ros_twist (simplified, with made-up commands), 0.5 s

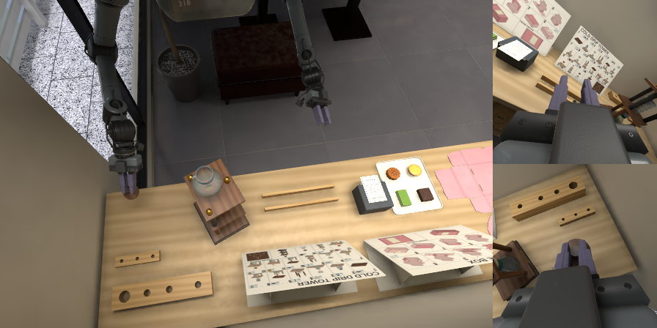R 507 -363 239, 70 -13 -70, -19 -98 0, 16. L 341 382 251, 99 2 -13, 7 -89 45, 26. Base. Camera 903 -9 1164, -42 7 -90, 15 99 0

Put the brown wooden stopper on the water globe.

right_twist: {linear: {x: 0.041, y: 0.155, z: 0.182}, angular: {x: -0.01, y: -0.02, z: 0.12}}
right_gripper: {position: 0.000}
left_twist: {linear: {x: 0.000, y: 0.000, z: 0.000}, angular: {x: 0.00, y: 0.00, z: 0.00}}
left_gripper: {position: 0.026}
cmd_vel: {linear: {x: 0.000, y: 0.000}, angular: {z: 0.000}}
